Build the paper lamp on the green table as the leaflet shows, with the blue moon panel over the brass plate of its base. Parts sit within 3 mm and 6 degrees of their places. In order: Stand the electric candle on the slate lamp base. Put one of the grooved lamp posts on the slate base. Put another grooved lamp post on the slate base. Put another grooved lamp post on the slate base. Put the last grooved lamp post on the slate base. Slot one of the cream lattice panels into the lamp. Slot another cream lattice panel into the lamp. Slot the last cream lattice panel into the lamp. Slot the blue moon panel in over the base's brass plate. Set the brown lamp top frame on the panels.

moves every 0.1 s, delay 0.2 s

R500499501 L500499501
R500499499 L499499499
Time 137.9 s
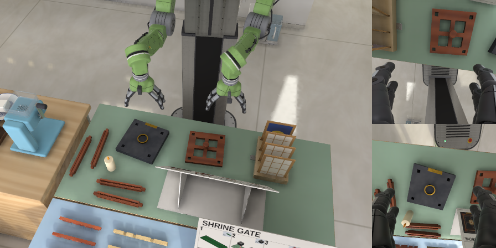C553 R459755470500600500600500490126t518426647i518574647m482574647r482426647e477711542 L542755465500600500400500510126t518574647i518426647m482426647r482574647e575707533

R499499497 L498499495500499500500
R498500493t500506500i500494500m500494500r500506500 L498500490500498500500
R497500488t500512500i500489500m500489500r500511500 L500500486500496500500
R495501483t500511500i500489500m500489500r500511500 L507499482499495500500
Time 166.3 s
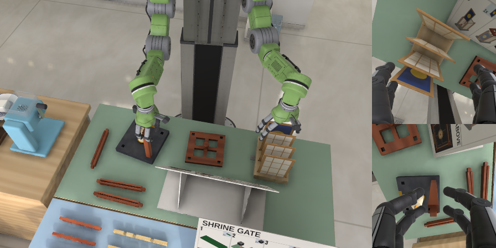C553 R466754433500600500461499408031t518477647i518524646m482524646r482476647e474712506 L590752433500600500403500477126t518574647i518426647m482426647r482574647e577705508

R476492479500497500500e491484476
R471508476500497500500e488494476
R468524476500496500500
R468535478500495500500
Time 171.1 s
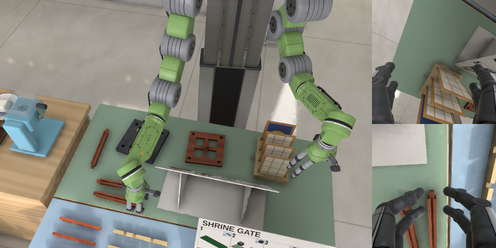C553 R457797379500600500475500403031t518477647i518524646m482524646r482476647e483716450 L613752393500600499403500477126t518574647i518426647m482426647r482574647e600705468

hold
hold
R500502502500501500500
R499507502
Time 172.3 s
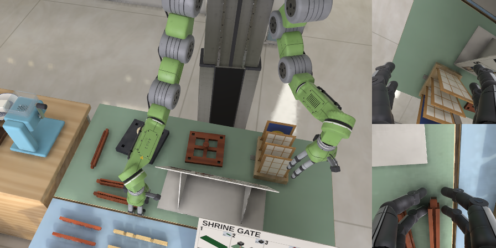C553 R456806380500600500474500403021t518482647i518519646m482520646r482481647e482716448 L613752393500600500403500477126t518574647i518426647m482426647r482574647e600705468

Rt500505500i500495500m500500501r500506500
Rt500505500i500495500m500501500r500501499
Rt500505500i500495500r500501499
Rt500505500i500495500m500500499
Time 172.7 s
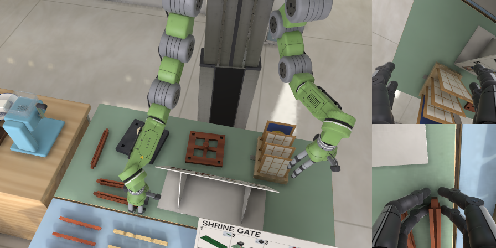C553 R456806380500600500474500403009t518488647i518514647m482518647r482484647e482716448 L613752393500600499403500477126t518574647i518426647m482426647r482574647e600705468

Rt500505500i500495500
Ri500495500
Rt500502499i500497499m500496499r500504499
Rt500505497i500492496m500491497r500509497
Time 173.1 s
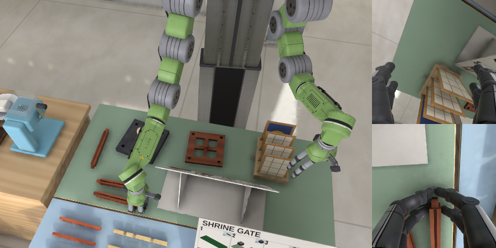C553 R456806380500600500474500403000t518494647i518508647m482519646r482484647e482716448 L613752393500600500403500477126t518574647i518426647m482426647r482574647e600705468

R500500502t500508495i500488493m500486495r500514494
R500495502
R500488501t500508496i500489494
R501477500
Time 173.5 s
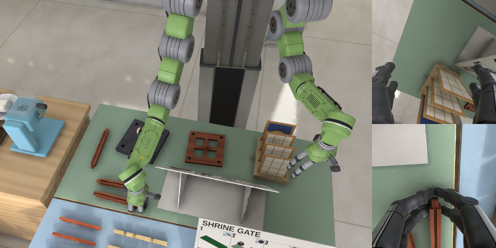C553 R456806380500600500474500403000t518495646i518506646m482517646r482486646e483717448 L613752393500600500403500477126t518574647i518426647m482426647r482574647e600705468

R501467501i500489495
R500457501
R500452501
R500450500
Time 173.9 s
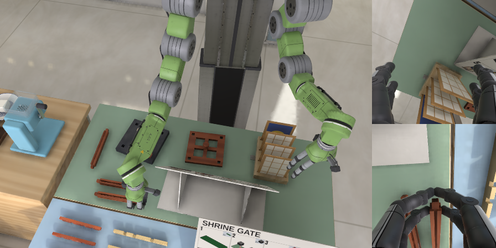C553 R456792380500600500474499403000t518495646i518506646m482517646r482487646e484717452 L613752393500600500403500477126t518574647i518426647m482426647r482574647e600705468

R500449500t500502499i500497499m500496499r500503499
R500449500t500501499i500498499
R500450501r500504499
R501455500
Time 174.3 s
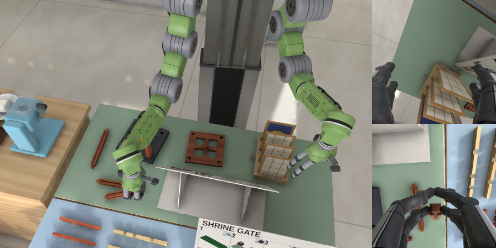C553 R456771380500600499475499403000t518494646i518507646m482518646r482486646e484713453 L613752393500600500403500477126t518574647i518426647m482426647r482574647e600705468

R501462501
R500472501
R500483501
R500492500
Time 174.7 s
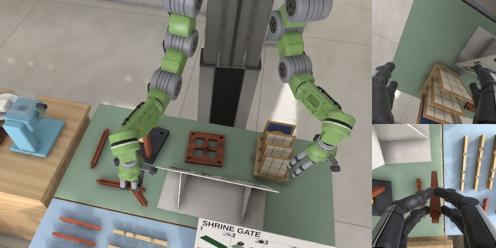C553 R457754380500600500474499403000t518494646i518507646m482518646r482486646e484708451 L613752393500600500403500477126t518574647i518426647m482426647r482574647e600705468

hold
hold
hold
hold
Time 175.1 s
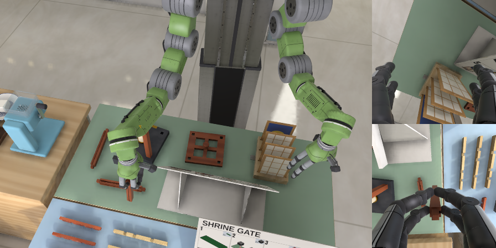C553 R457753380500600500474500403000t518494646i518507646m482518646r482486646e484707451 L613752393500600500403500477126t518574647i518426647m482426647r482574647e600705468

hold
hold
hold
hold
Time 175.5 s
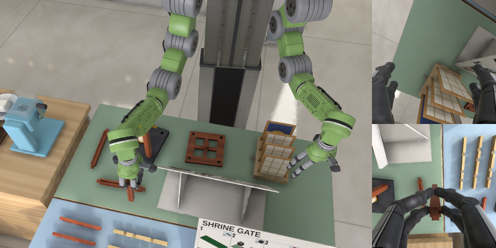C553 R457753380500600500474500403000t518494646i518507646m482518646r482486646e484707451 L613752393500600500403500477126t518574647i518426647m482426647r482574647e600705468

hold
hold
hold
hold
